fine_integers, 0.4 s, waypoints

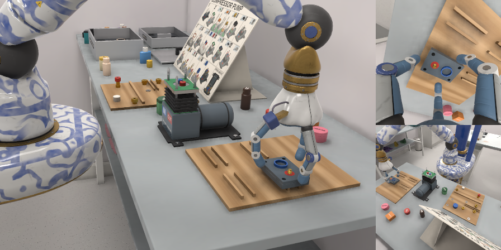R 548 -261 49, 0 0 -100, -4 100 0, 82, tips 0 -49 146, 42 24 146, -43 24 147. Base. Camera 167 -825 406, 28 87 -40, 96 -29 3
54835,-26122,4879,-634,31392,62,8191,0,-4886,14629,4249,2440,14634,-4265,2415,14653,0,0,0

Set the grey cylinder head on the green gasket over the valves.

54856,-26143,2855,-630,31374,46,8288,0,-4918,14618,4205,2414,14649,-4254,2473,14632,-7,-13,-5
